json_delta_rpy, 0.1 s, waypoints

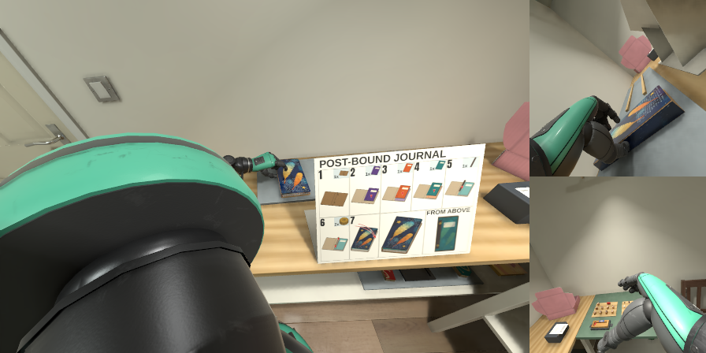R 380 -427 568, 67 43 -60, 67 -71 24, 96, tips 15 -12 123, 21 106 124, 4 106 125, -13 107 122, -28 104 102. L 416 546 52, 63 -3 -78, -72 37 -59, 23, tips 15 -20 124, 15 -73 125, 6 -44 75, -10 -40 66, -21 -39 60. Base. Head 58 38. Camera 88 73 533, 36 67 -65, 84 -53 -8

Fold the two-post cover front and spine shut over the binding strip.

{"right": {"position": {"x": -0.4, "y": 0.2, "z": 0.6}, "rotation": {"roll": -0.1, "pitch": -0.1, "yaw": -0.2}}, "left": {"position": {"x": 0.8, "y": 0.4, "z": -0.2}, "rotation": {"roll": 0.2, "pitch": 0.6, "yaw": -0.1}, "grip": 0.23, "thumb": {"thumb_x": 0.1, "thumb_y": -0.3, "thumb_z": 0.0}, "middle": {"middle_x": 0.0, "middle_y": 0.0, "middle_z": 0.4}, "ring": {"ring_x": 0.0, "ring_y": 0.0, "ring_z": 0.3}, "little": {"little_x": -0.1, "little_y": 0.0, "little_z": 0.3}}, "base": {"forward": -0.6, "left": 0.2, "turn_left": 0.0}, "head": {"pan": -0.1, "tilt": -0.1}}
